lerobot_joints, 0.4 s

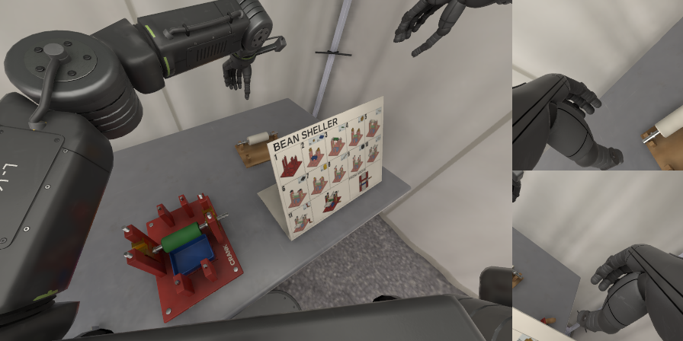R joints 108 71 -67 93 95 -76 5, 532 -361 1158, 28 10 -96, 90 33 29, 35, tips 12 15 104, 18 63 105, 3 63 105, -11 64 102, -23 65 92. L joints 111 -1 -102 53 79 -81 73, 659 -17 1016, 0 0 -100, -94 -34 0, 56, tips 13 -5 104, 17 -74 105, 4 -73 105, -10 -74 102, -23 -74 92. Torso joints 602. Base. Camera 132 -10 1268, 64 -6 -77, -9 -100 0
{"right_j1.pos": 108.4, "right_j2.pos": 71.2, "right_j3.pos": -67.1, "right_j4.pos": 92.7, "right_j5.pos": 94.5, "right_j6.pos": -75.7, "right_j7.pos": 4.7, "right_grip.pos": 43, "right_thumb_x.pos": 12.4, "right_thumb_y.pos": 15.3, "right_thumb_z.pos": 104.3, "right_index_x.pos": 17.6, "right_index_y.pos": 63.0, "right_index_z.pos": 105.3, "right_middle_x.pos": 3.4, "right_middle_y.pos": 62.8, "right_middle_z.pos": 105.1, "right_ring_x.pos": -10.6, "right_ring_y.pos": 63.6, "right_ring_z.pos": 102.5, "right_little_x.pos": -23.2, "right_little_y.pos": 65.2, "right_little_z.pos": 91.9, "left_j1.pos": 111.1, "left_j2.pos": -0.8, "left_j3.pos": -102.2, "left_j4.pos": 52.6, "left_j5.pos": 78.7, "left_j6.pos": -81.3, "left_j7.pos": 73.3, "left_grip.pos": 69, "left_thumb_x.pos": 12.7, "left_thumb_y.pos": -5.1, "left_thumb_z.pos": 104.4, "left_index_x.pos": 17.5, "left_index_y.pos": -73.7, "left_index_z.pos": 105.3, "left_middle_x.pos": 3.7, "left_middle_y.pos": -73.3, "left_middle_z.pos": 105.5, "left_ring_x.pos": -10.3, "left_ring_y.pos": -74.2, "left_ring_z.pos": 102.0, "left_little_x.pos": -22.8, "left_little_y.pos": -74.5, "left_little_z.pos": 91.9, "t1.pos": 602.0, "forward.pos": 0.0, "left.pos": 0.0, "turn_left.pos": 0.0}

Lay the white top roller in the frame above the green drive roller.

{"right_j1.pos": 108.5, "right_j2.pos": 71.2, "right_j3.pos": -67.1, "right_j4.pos": 93.0, "right_j5.pos": 94.4, "right_j6.pos": -75.8, "right_j7.pos": 4.9, "right_grip.pos": 44, "right_thumb_x.pos": 12.0, "right_thumb_y.pos": 15.4, "right_thumb_z.pos": 104.5, "right_index_x.pos": 17.7, "right_index_y.pos": 62.5, "right_index_z.pos": 105.3, "right_middle_x.pos": 3.3, "right_middle_y.pos": 62.9, "right_middle_z.pos": 105.1, "right_ring_x.pos": -10.5, "right_ring_y.pos": 64.3, "right_ring_z.pos": 102.5, "right_little_x.pos": -23.1, "right_little_y.pos": 65.4, "right_little_z.pos": 91.9, "left_j1.pos": 111.2, "left_j2.pos": -0.5, "left_j3.pos": -102.2, "left_j4.pos": 53.2, "left_j5.pos": 78.7, "left_j6.pos": -81.4, "left_j7.pos": 73.6, "left_grip.pos": 69, "left_thumb_x.pos": 12.8, "left_thumb_y.pos": -5.1, "left_thumb_z.pos": 104.4, "left_index_x.pos": 17.4, "left_index_y.pos": -73.9, "left_index_z.pos": 105.3, "left_middle_x.pos": 3.7, "left_middle_y.pos": -73.5, "left_middle_z.pos": 105.5, "left_ring_x.pos": -10.2, "left_ring_y.pos": -74.4, "left_ring_z.pos": 102.0, "left_little_x.pos": -23.0, "left_little_y.pos": -75.6, "left_little_z.pos": 91.9, "t1.pos": 602.0, "forward.pos": 52.9, "left.pos": -40.0, "turn_left.pos": 0.0}
